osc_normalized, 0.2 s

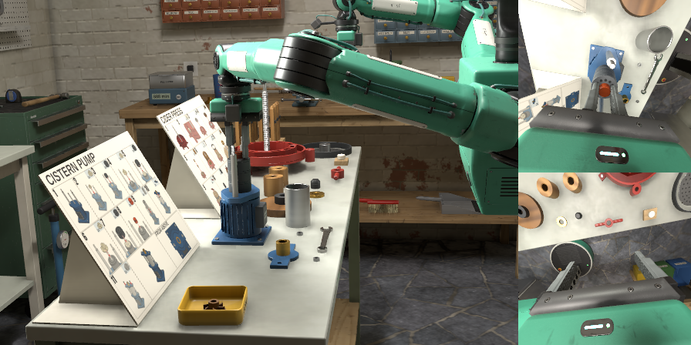R 432 -546 321, 0 0 -100, 0 -100 0, 110. L 641 20 201, 0 0 -100, -100 -1 0, 21. Base. Camera 294 1576 521, 19 -96 -23, -98 -18 -4

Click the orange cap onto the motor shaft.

[0.000, 0.000, 0.000, 0.000, 0.000, 0.000, -1.00, -0.001, 0.000, -0.005, 0.000, 0.000, 0.000, 1.00, 0.000, 0.000, 0.000]
